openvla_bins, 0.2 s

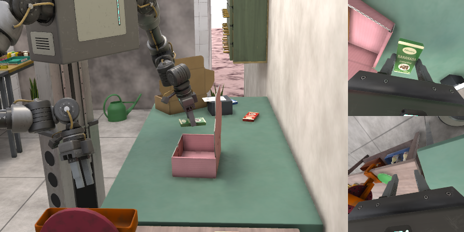R -253 187 1179, 25 96 -6, 29 -1 96, 44. L 73 18 1725, 26 87 43, -19 -39 90, 52. Base. Camera 654, -4 -95 -30

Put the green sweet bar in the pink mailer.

128 128 128 128 128 128 101 123 139 93 120 149 133 113 128 128 128
